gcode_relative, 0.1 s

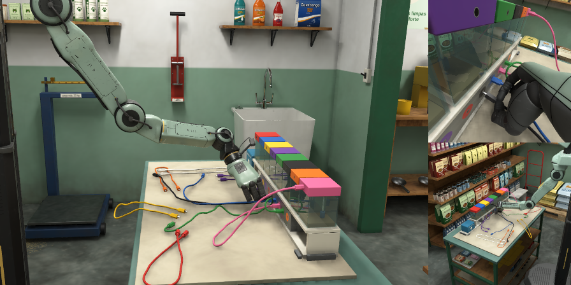R 716 -206 38, 40 -8 -91, -15 -99 3, 0, tips 23 45 129, 26 64 132, 8 54 75, -14 53 67. Base. Camera 31 -1440 595, 37 90 -24, 93 -37 2

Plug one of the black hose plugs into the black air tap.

G91 G1 X0.0 Y0.0 Z0.0 A0.0 B0.0 C0.0 S0.3
M100 (thumb) 0.5 2.6 -1.8
M100 (index) 1.0 -2.0 -1.9
M100 (ring) 0.0 -1.0 0.9
